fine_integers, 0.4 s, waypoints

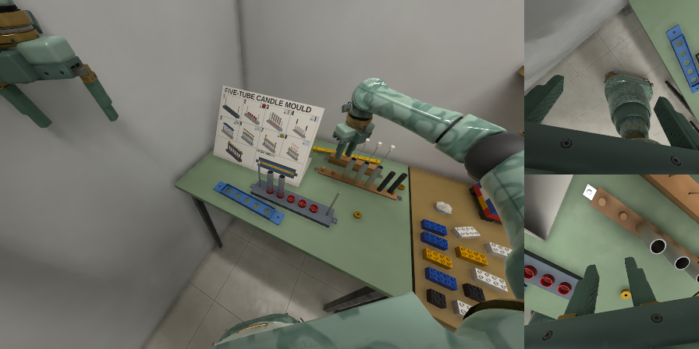R 547 -402 961, -2 -1 -100, 11 -99 1, 33. L 523 272 1201, 0 1 -100, 0 -100 -1, 110. Base. Camera 141 -16 1379, 66 -14 -74, -21 -98 0
54655,-40190,96106,31286,1648,-324,3290,52293,27228,120127,-31359,-20,-2,11000,0,0,0

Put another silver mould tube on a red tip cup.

55386,-46462,95890,31226,1631,-282,3290,52290,27234,120117,-31354,-19,6,11000,-3,-1,3
